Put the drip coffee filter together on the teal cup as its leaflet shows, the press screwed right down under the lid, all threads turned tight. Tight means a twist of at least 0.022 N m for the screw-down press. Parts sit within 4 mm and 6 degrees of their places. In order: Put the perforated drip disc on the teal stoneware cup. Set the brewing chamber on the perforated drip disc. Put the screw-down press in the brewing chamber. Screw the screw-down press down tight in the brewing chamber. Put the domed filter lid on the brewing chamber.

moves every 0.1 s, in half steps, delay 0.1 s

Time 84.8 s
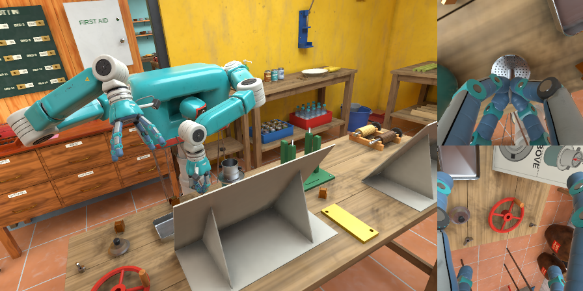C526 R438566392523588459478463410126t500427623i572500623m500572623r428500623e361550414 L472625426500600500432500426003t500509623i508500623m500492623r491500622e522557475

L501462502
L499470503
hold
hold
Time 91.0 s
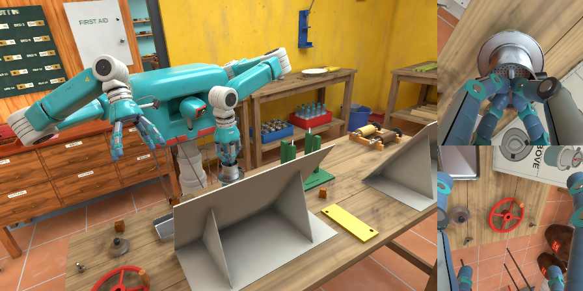C526 R438566392523588459478463410126t500427623i572500623m500572623r428500623e361550414 L498604433500600500593500537003t500509622i508500623m500492622r491500622e546537485

L500500500i481503487m502517489r516503490
L500502500i481503487m502517489r516503490
L499504503500522500500i481503488m502517489r516503490
L499504503500560500500i481503488m502517489r516503490
L499504503500586500500i481503488m502517489r516503490
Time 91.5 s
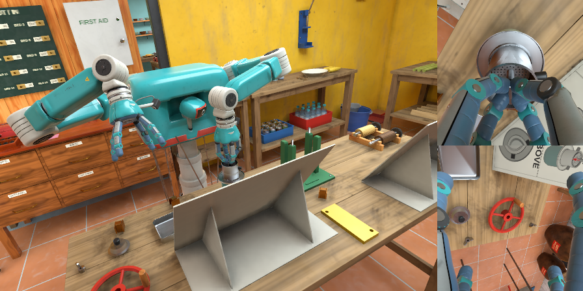C526 R438566392523588458478463410126t500427623i572500623m500572623r428500623e361550414 L498604433500600500597500526003t500508622i508500623m500492622r491500622e546538485

L498502501500596500500i481503488m502517489r516503490
L499502503501598502500i481503488m502517490r516503491
L499502503501598502500i481503488m502517490r516503491
L499504503500598500500i481503488m502517490r516503491
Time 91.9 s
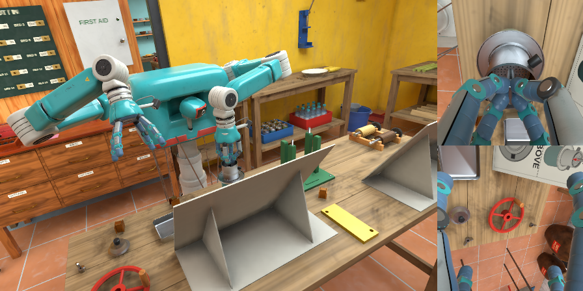C526 R438566392523588459478463410126t500427623i572500623m500572623r428500623e361550414 L498604433500600500591500458003t500508622i508500623m500492622r491500622e547540485

L497504503500598500500i481503488m502517489r516503490
L497502503502598499500i481503488m502517489r516503490
L499502503502598499500i481503488m502517489r516503490
L499502503501598502500i481503488m502517489r516503490
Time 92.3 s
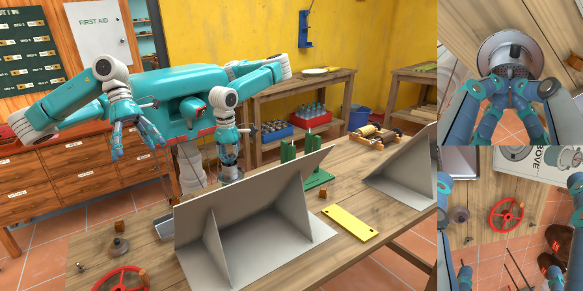C526 R438566392523588459478463410126t500427623i572500623m500572623r428500623e361550414 L498604433501600500541500409003t500508622i508500623m500492622r491500622e547542484

L499502503501600502500i481503488m502517489r516503490
L500502504500600500500i481503488m502517489r516503490
L499502503500598500500i481503488m502517489r516503490
L499502503500598500500i481503488m502517490r516503491
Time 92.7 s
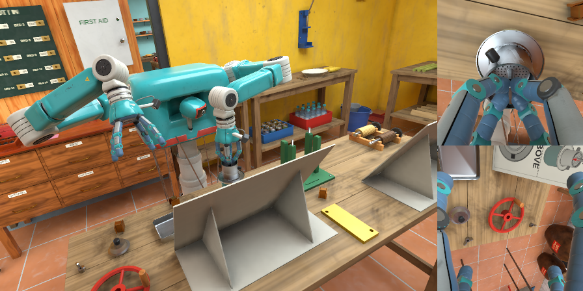C526 R438566392523588459478463410126t500427623i572500623m500572623r428500623e361550414 L498604433501600499471500404003t500508622i508500623m500492622r491500622e548544484

L500502504503598501500t501487492i481503488m502517490r516503491
L500502504503598501500t501487492i481503488m502517490r516503491
L499502503500598500500t501487492i481503488m502517489r516503490
L501502502500598500500t501487492i481503488m502517489r516503490
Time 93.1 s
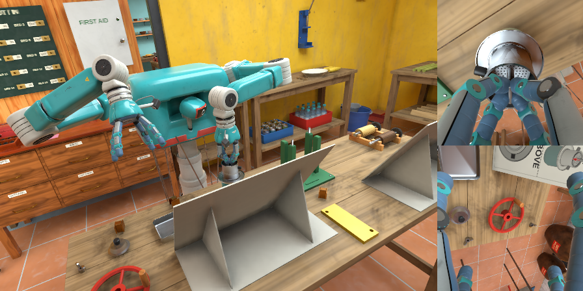C526 R438566392523588459478463410126t500427623i572500623m500572623r428500623e361550414 L498604433500600500415500447003t500508622i508500623m500492623r491500622e548546484

L501502504500598500500t501487492i481503488m502517489r516503490
L501502504500598500500t501487492i481503488m502517489r516503490
L501500502502598499500t501487492i481503488m502517489r516503490
L501500502502598499500t501487492i481503488m502517490r516503491
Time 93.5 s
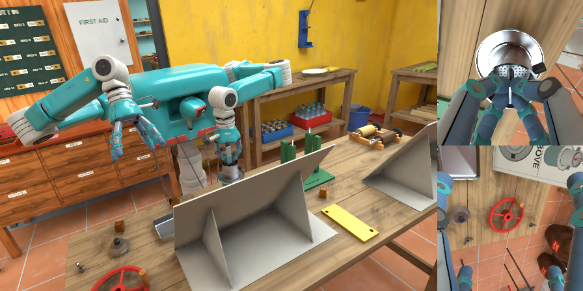C526 R438566392523588459478463410126t500427623i572500623m500572623r428500623e361550414 L498604433501600499401501515003t500508622i508500623m500492622r491500622e548547484

L501500502501598502500t501487492i481503488m502517490r516503491
L501500502501598502500t501487492i481503488m502517489r516503490
L500498500500598500500t501487492i481503488m502517489r516503490
L500498500500598500500t501487492i481503488m502517489r516503490
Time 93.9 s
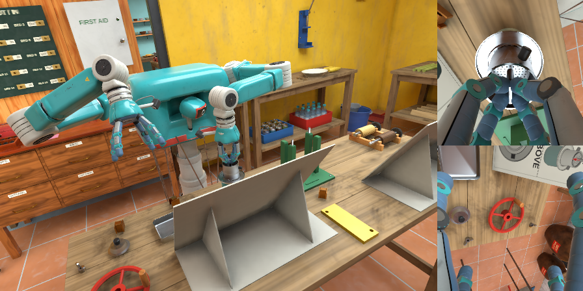C526 R438566392523588459478463410126t500427623i572500623m500572623r428500623e361550414 L498604433500600500436500576003t500508622i508500623m500492623r491500622e548548484

L501498502500598500500t501487492i481503488m502517489r516503490
L499498503500596500500t501487492i481503488m502517489r516503490
L498498501500596500500t501487492i481503488m502517489r516503490
L498496501500596500500t501487492i481503488m502517490r516503491
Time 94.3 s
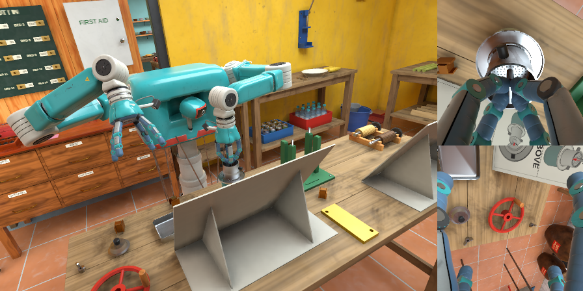C526 R438566392523588459478463410126t500427623i572500623m500572623r428500623e361550414 L498604433501600500502500600003t500508622i508500623m500492623r491500622e548549484

L498496501501596502500t501487492i481503488m502517490r516504491
L501496502500582500500t501487492i481503488m502517489r516504490
L501496502500546500500t501487492i481503488m502517489r516504490
Lt501487492i481503488m502517489r516504490
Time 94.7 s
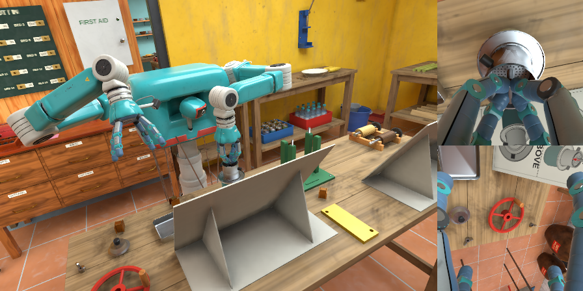C526 R438566392523588459478463410126t500427623i572500623m500572623r428500623e361550414 L498604433500600500560500580003t500508622i508500623m500492623r491500623e549549484

Lt501487492i481503488m502517489r516504490
Lt501487492i481503488m502517489r516504490
L499498503500500500500t500492495i488502493m502511494r510502494
Lt500499499i498500499m500502499r502500499
Lt500501500i501500500m500499500r499500500
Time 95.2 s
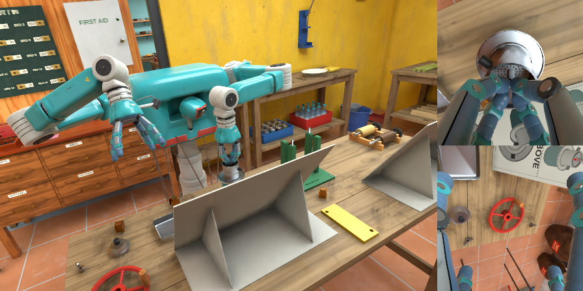C526 R438566392523588459478463410126t500427623i572500623m500572623r428500623e361550414 L498604433500600500562500578004t500509623i508500623m500492623r491500623e549549484

Lt500502500i502500500m500498500r498500500
Lt500503500i503500500m500497500r497500500
Lt500504500i505500500m500495500r496500500
Lt500505500i506500500m500494500r495500500
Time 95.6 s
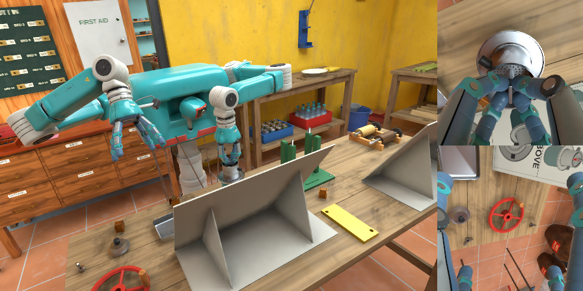C526 R438566392523588459478463410126t500427623i572500623m500572623r428500623e361550414 L498604433500600500562500578011t500513623i512500623m500488623r487500623e549549484

Lt500503500i504500500m500496500r497500500
L500496500i502500500m500498500
hold
L499494503t500504500i505500500m500495500r495500500
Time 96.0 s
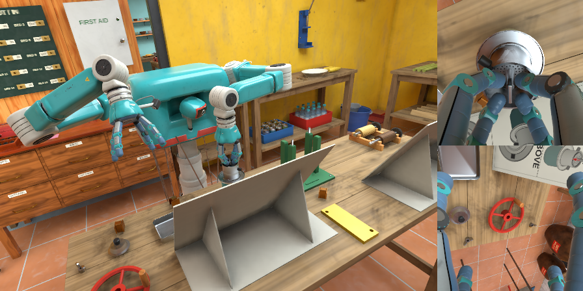C526 R438566392523588459478463410126t500427623i572500623m500572623r428500623e361550414 L498604433500600500562500578018t500516623i516500623m500484623r485500623e549549484

L497488503
L497484503500482500500i504500500m500496500
L499488503500440500500
L499494503499404498500t500501500
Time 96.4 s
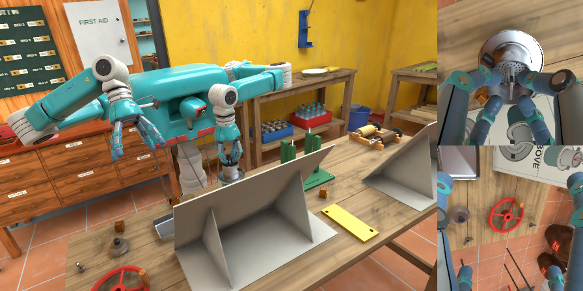C526 R438566392523588459478463410126t500427623i572500623m500572623r428500623e361550414 L498602433500600500546500589026t500520623i520500623m500480623r480500623e549548484

L499498503499390498500
L499498503500388500500
L501498502500386500500
L500496500499386498500
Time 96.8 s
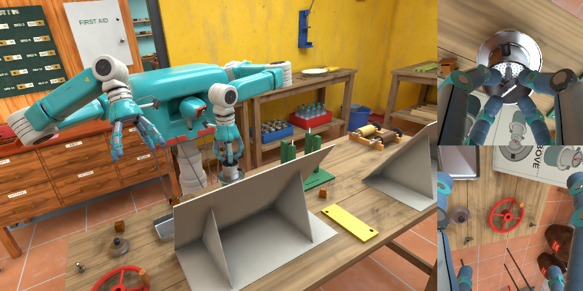C526 R438566392523588459478463410126t500427623i572500623m500572623r428500623e361550414 L498602434500600500466500594027t500520623i520500623m500480623r480500623e549547484

L498496501499388498500
L496498501500388500500
L499498503500388500500
L501498502499388498500
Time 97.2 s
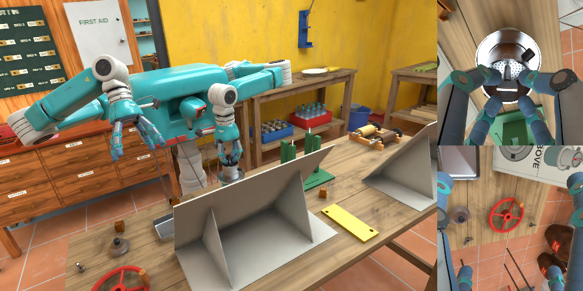C526 R438566392523588459478463410126t500427623i572500623m500572623r428500623e361550414 L498602433500600500408500538027t500520623i520500623m500480623r480500623e548546484

L499498503499386498500
L499496503500386500500
L501496502500388500500
L500498500499388498500
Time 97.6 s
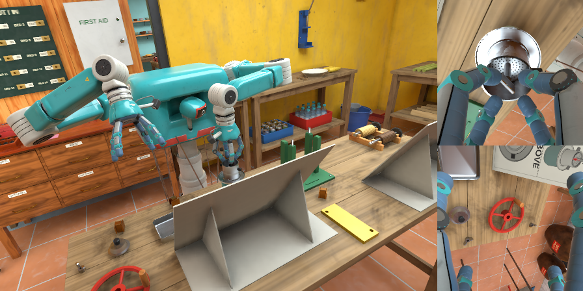C526 R438566392523588459478463410126t500427623i572500623m500572623r428500623e361550414 L498602434500600500409500458027t500520623i520500623m500480623r480500623e548545484

L498498501499386498500
L496496501499386498500
L499496503499388498500
L499498503499388498500
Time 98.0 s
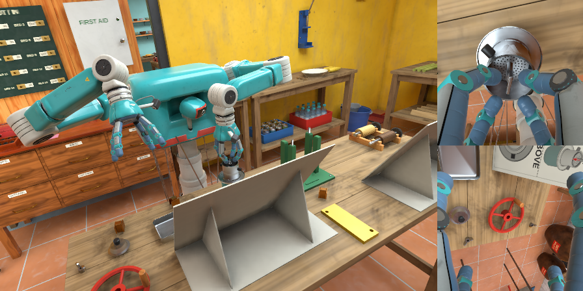C526 R438566392523588459478463410126t500427623i572500623m500572623r428500623e361550414 L498602433501600500470500404027t500520623i520500623m500480623r480500623e548543484

L499498503500386500500
L499498503500386500500t500496500i495500500m500505500r505500500
L501496502499388498500
L500498500499400498500t500496500i495500500m500505500
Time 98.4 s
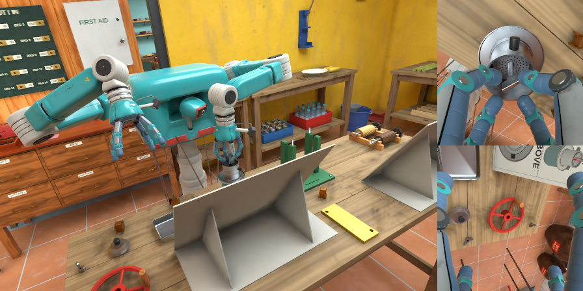C526 R438566392523588459478463410126t500427623i572500623m500572623r428500623e361550414 L498602434500600500551500414022t500518623i518500623m500482623r482500623e548541485

L498504501500428500500t500501500i494500500m500505500r505500500
L499508503500458500500i494500500m500505500r505500500
L499504503500482500500i494500500m500505500r505500500
Li494500499m500506500r505500500
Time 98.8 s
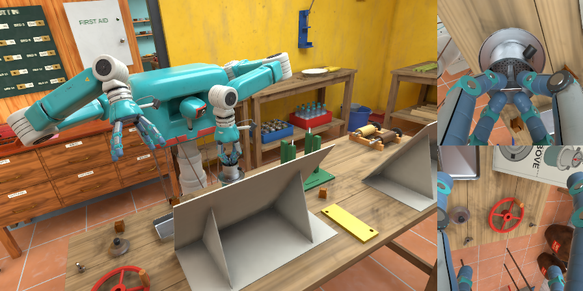C526 R438566392523588459478463410126t500427623i572500623m500572623r428500623e361550414 L498604433500600500578500438017t500519623i512500624m500488623r488500623e547541485

Li494500499m500506500r505500500
Li499500499m500501499r505500500
Lm500500499r506500500
Lt500497499i493500497m500507497r506500497
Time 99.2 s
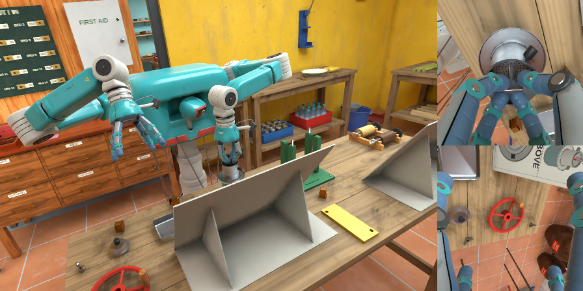C526 R438566392523588459478463410126t500427623i572500623m500572623r428500623e361550414 L498604433500600500578500438016t500519623i511500624m500489624r492500624e547541485

L501500502t500491496i484500492m500516492r512500492
L501502502t500486493i477500486m500523486r518500486
L498502501t500487493i475500483m500524484r520500484
L498504501t500490495r521500485
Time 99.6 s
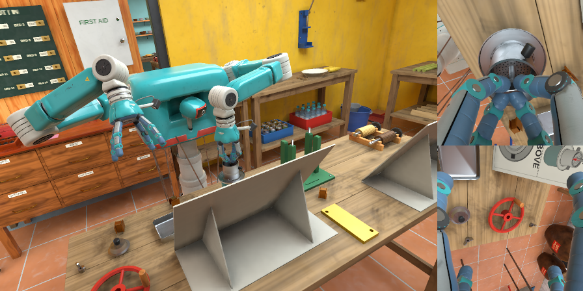C526 R438566392523588459478463410126t500427623i572500623m500572623r428500623e361550414 L498604434500600500578500438007t500513620i509500623m500492623r494500622e547541485

L498506501500520500500i477500484r519500486
L501504502500558500500t500492496r519500487
L501504502500586500500
L498502501500596500500r519499487
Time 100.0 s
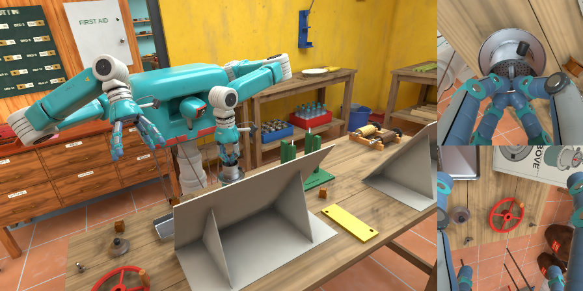C526 R438566392523588459478463410126t500427623i572500623m500572623r428500623e361550414 L498604434500600500552500414007t500512621i509500623m500492623r494500622e548542485

L498502501500600500500
L498504501501598502500
L498502501501598502500
L498502501501598502500i477499484r519499487
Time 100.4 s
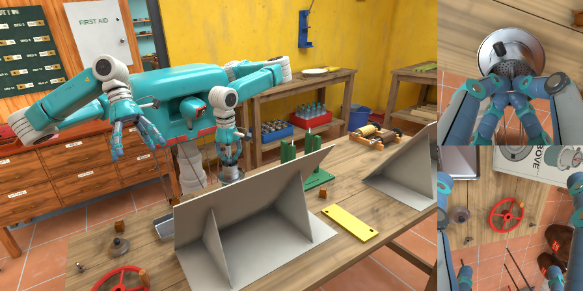C526 R438566392523588459478463410126t500427623i572500623m500572623r428500623e361550414 L498604433500600500483500401007t500512621i509500623m500492623r494500622e548544484

L496502501500598500500i477499484r519499487
L496502501498600501500i476498484m499523484r519498487
L497502503501600502500t500493496i476498484m499523484r519498487
L499502503501598502500i476498484m499523484r518498487
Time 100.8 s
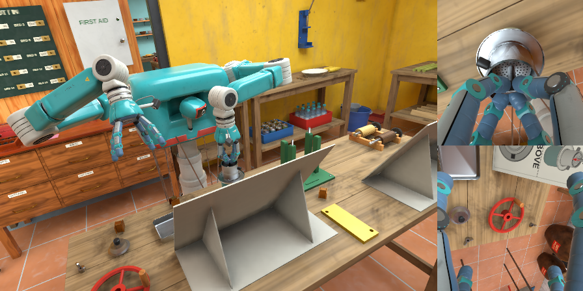C526 R438566392523588459478463410126t500427623i572500623m500572623r428500623e361550414 L498604433501600500422501437007t500512621i509500623m500492623r494500622e548545484

L496502501501598502500i476498484m499523484r518498487
L497500503501598502500i476498484m499523484r518498487
L497500503501598502500i476498483m499523483r518498487
L499500503501598502500i476498483m499523483r519498487
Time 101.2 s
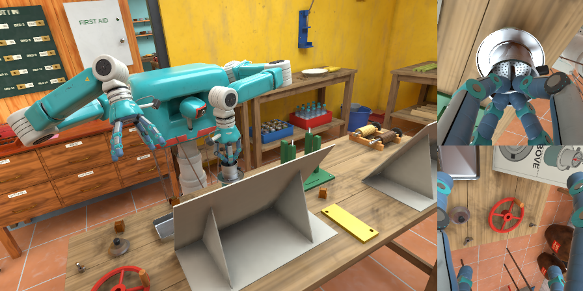C526 R438566392523588459478463410126t500427623i572500623m500572623r428500623e361550414 L498604433500600500400500503007t500512621i509500623m500492623r494500622e548547484

L499500503500598500500i476497484m499523484r519497487
L499500503500598500500i476497483m499523483r519497487
L499500503501598502500i476497483m499523483r518497487
L499500503501598502500i476497483m499523483r518497487
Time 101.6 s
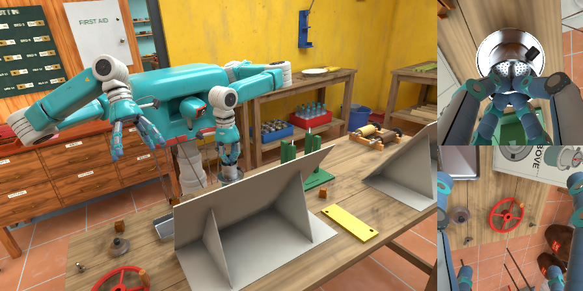C526 R438566392523588459478463410126t500427623i572500623m500572623r428500623e361550414 L498604433500600500427500568007t500513621i509500623m500492623r494500622e548548484

L499500503500598500500i476497483m499524483r518497487
L499498503500598500500i476497483m499524483r518497487
L501498502502598499500i476497483m499524483r519497487
L501498502503596501500t500493497i476497483m499524483r519496487
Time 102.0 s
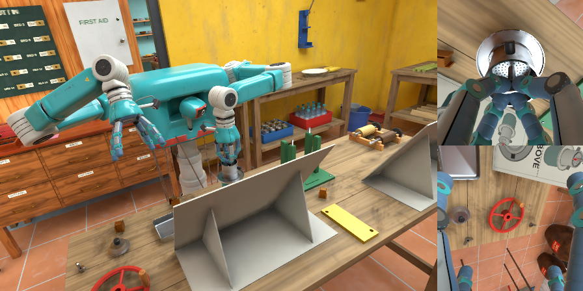C526 R438566392523588459478463410126t500427623i572500623m500572623r428500623e361550414 L498604433501600500490500599007t500513621i509500623m500492623r494500622e548549484

L499498503501596502500i476497483m499524483r518496487
L499496503500596500500t500494497i476496483m499524483r518496487
L501496502500588500500i476496483m498524483r518496487
L501496502500554500500i476496483m498524483r519496487
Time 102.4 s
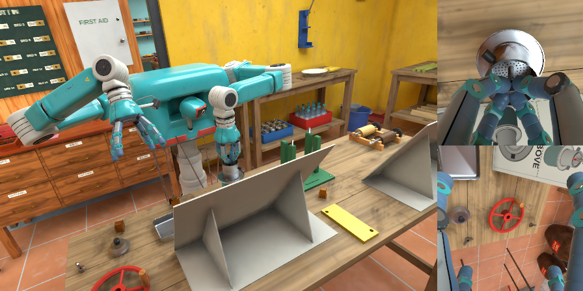C526 R438566392523588459478463410126t500427623i572500623m500572623r428500623e361550414 L498604433500600500555500583007t500513621i509500623m500492623r494500622e548550484

Li476496483m498524483r519496487
L499498503500502500500i475496483m498524483r519496487
Li475496483m498524483r519496487
Lt500496498i482498489m499518489r514498492
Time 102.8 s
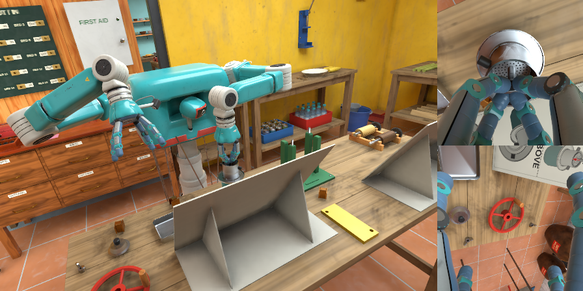C526 R438566392523588459478463410126t500427623i572500623m500572623r428500623e361550414 L498604434500600500562500578007t500513621i509500623m500492623r494500622e549550484

L501496502t500499499i494499497m500506497r504499498
Lt500501500i501500500m500499500r499500500
Lt500502500i502500500m500498500r498500500
Lt500502500
Lr499500499
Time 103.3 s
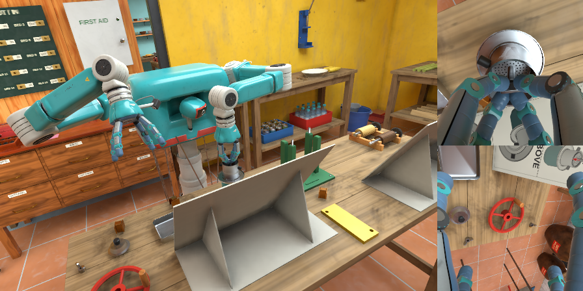C526 R438566392523588459478463410126t500427623i572500623m500572623r428500623e361550414 L498604434500600500562500579011t500515621i511500624m500490623r492500623e549550484

L498496501t500504500i504500499m500495499r495500499
L497490499t500507501i510500499m500489499r488500500
L497486497500490500500i511500499m500489499
L497488499500450500500t500503501i507500500m500493500r492500501
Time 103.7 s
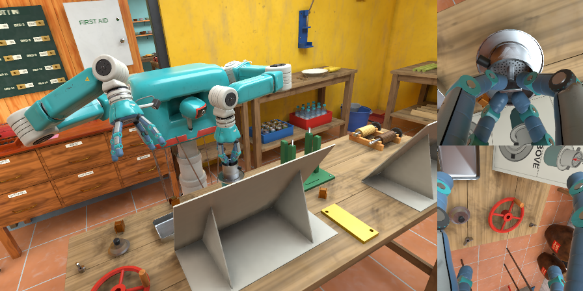C526 R438566392523588459478463410126t500427623i572500623m500572623r428500623e361550414 L498603433500600500561500579023t500520622i517500623m500484622r485500622e548549484

L498494501500410500500t500499501i502500501m500498501
L499496503499390498500
L499498503499388498500
L499498503499388498500
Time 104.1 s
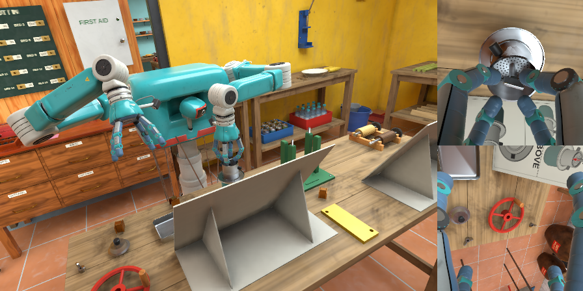C526 R438566392523588459478463410126t500427623i572500623m500572623r428500623e361550414 L498602433500600500501500600027t500521623i521500623m500480623r480500623e548548484

L501498502499386498500
L500496500500386500500
L498496501500386500500
L499498503499388498500
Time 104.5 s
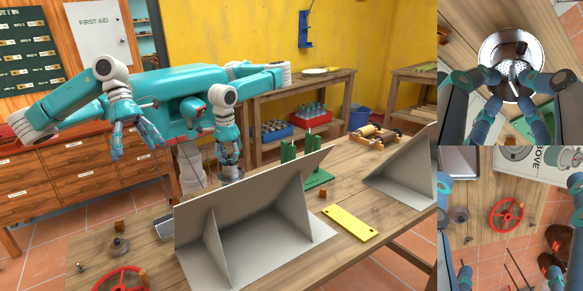C526 R438566392523588459478463410126t500427623i572500623m500572623r428500623e361550414 L498602433500600500427500568027t500520623i521500623m500480623r480500623e548547484

L499498503499388498500
L499498503500386500500
L498498501500386500500
L500496500499388498500
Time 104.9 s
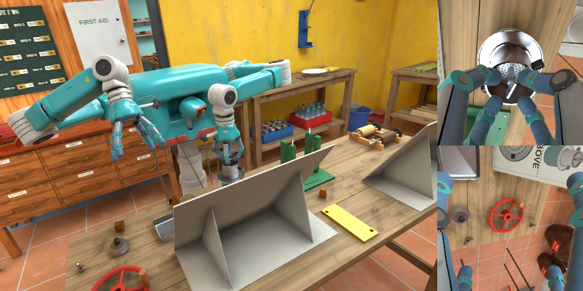C526 R438566392523588459478463410126t500427623i572500623m500572623r428500623e361550414 L498602433500600500400500491027t500520623i521500623m500480623r480500623e548546484

L499496503499388498500
L499496503499388498500
L499498503499388498500
L498498501500386500500
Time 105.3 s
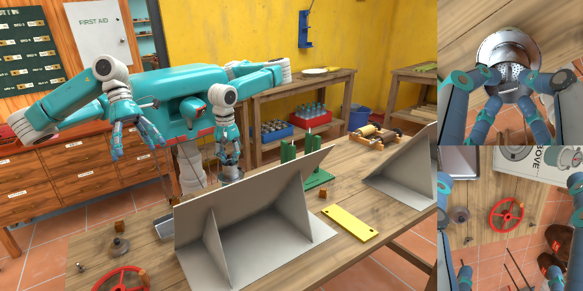C526 R438566392523588459478463410126t500427623i572500623m500572623r428500623e361550414 L498602433500600500439500421027t500520623i521500623m500480623r480500623e548544484

L499498503500386500500
L501496502499388498500
L499496503499388498500t500495500i494500500m500505500r504500501
L498498501500386500500
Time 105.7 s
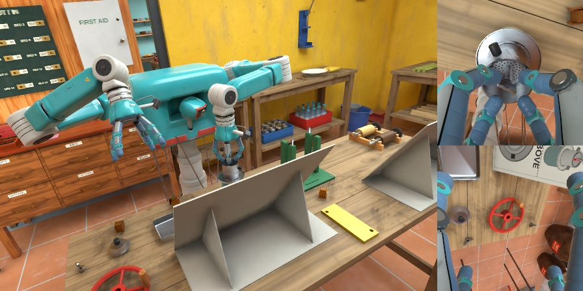C526 R438566392523588459478463410126t500427623i572500623m500572623r428500623e361550414 L498602433500600500518500402026t500520623i520500623m500480623r480500623e547542484

L498500501500394500500t500495500i494500500m500505500r505500500
L500504500500422500500t500495500i500500499m500505500r506500499
L499508503500452500500t500495500m500505500r506500499
L499506503500478500500t500495500m500506500r505500500
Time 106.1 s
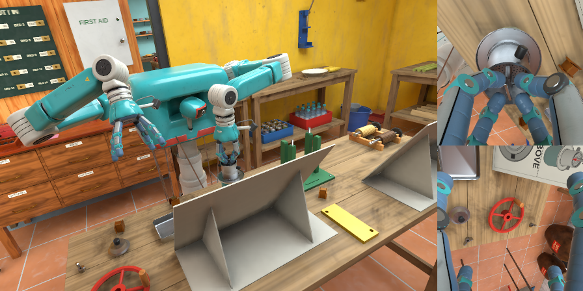C526 R438566392523588459478463410126t500427623i572500623m500572623r428500623e361550414 L498603433500600500575500433014t500513623i516500623m500486623r486500623e547542484

Lt500495500m500506500r505500500
Lt500495500m500506499r505500500
Lt500495500m500501499r501500500
Lt500496497i494500497m500509495r507500496
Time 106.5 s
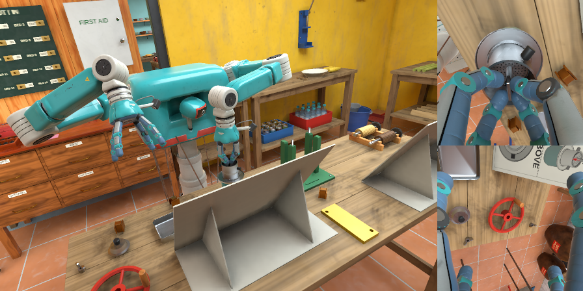C526 R438566392523588459478463410126t500427623i572500623m500572623r428500623e361550414 L498604433500600500578500438005t500508624i517500623m500490624r490500624e547542484

Lt500491493i485500493m500518489r516500490
L499502503t500487490i478500488m500525483r522500484
L498504501i483500491r521500486
L498504501500508500500i487500492
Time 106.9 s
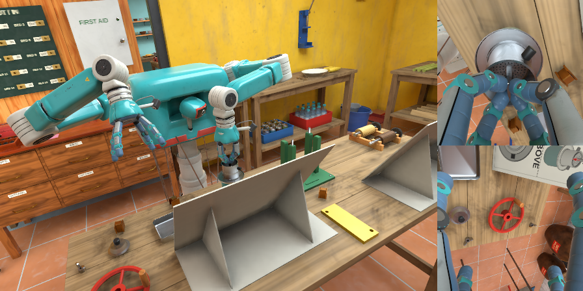C526 R438566392523588459478463410126t500427623i572500623m500572623r428500623e361550414 L498604433500600500578500438001t500507622i511500620m500492623r492500622e547542484

L499506503500542500500i487500493m500522486
L499504503500578500500
L500504500500594500500
L500502500500598500500
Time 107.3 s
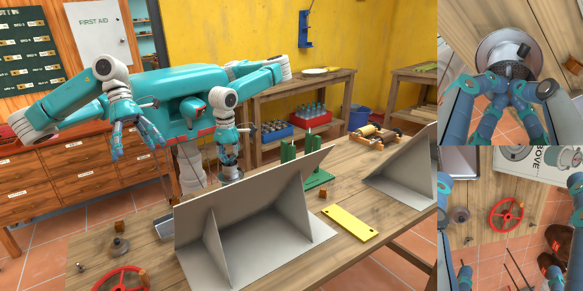C526 R438566392523588459478463410126t500427623i572500623m500572623r428500623e361550414 L498604433500600500550500413001t500507622i511500620m500492623r492500622e548543484

L500502500500598500500m499522485
L500504500500598500500m499522485
L500504500500598500500m498522485
L500502500500598500500t499487492m498522485
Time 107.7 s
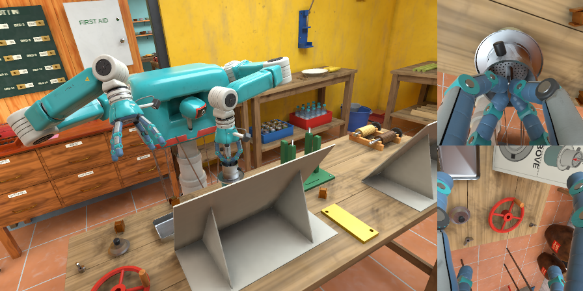C526 R438566393523588459478463410126t500427623i572500623m500572623r428500623e361550414 L498604433500600500481500402001t500507622i511500620m500492623r492500622e548545484

L500502500500598500500t499487492i488500493m498522485
L500502500501598502500t499487492m498522485
L498502501501598502500t499487491m497522485
L498502501498598501500t499487492m497522485
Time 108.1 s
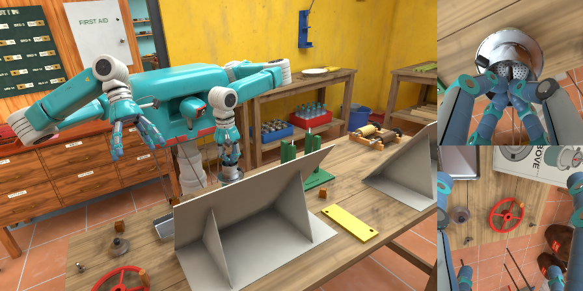C526 R438566392523588459478463410126t500427623i572500623m500572623r428500623e361550414 L498604433500600501421500438001t500507622i511500620m500492623r492500622e548546484

L498502501498598501500t499487492m497522485
L500500500501598502500t499487492m497522485
L500500500501598502500t499487492m497522485
L501500502500598500500t499487492i488500494m496522485
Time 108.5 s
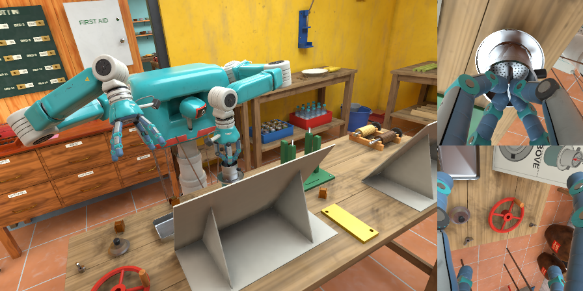C526 R438566392523588459478463410126t500427623i572500623m500572623r428500623e361550414 L498605433500600500400500505001t500507622i511500620m500492623r492500622e548547484

L499500503500598500500t499487492m496522485
L498500501501598502500t499487492m496522485
L499500503501598502500t499487492m496522485
L499498503500598500500t499487491i489500494m496522485r520499486
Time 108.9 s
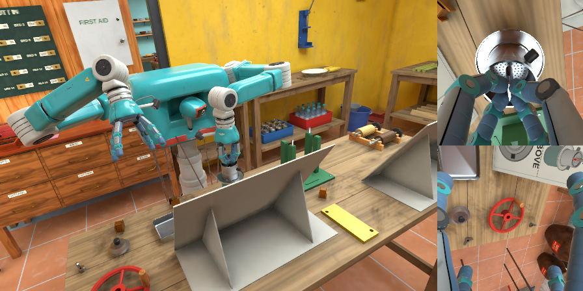C526 R438566392523588459478463410126t500427623i572500623m500572623r428500623e361550414 L498605433500600500428500569002t500507622i511500621m500492623r492500622e548548484

L499498503500598500500t499487491m496522485r520499486
L499498503501598502500t499487491m496522484r520499486
L499498503501596502500t499487491m496522484r520499486
L500498500500596500500t499487491m495522484r520499486
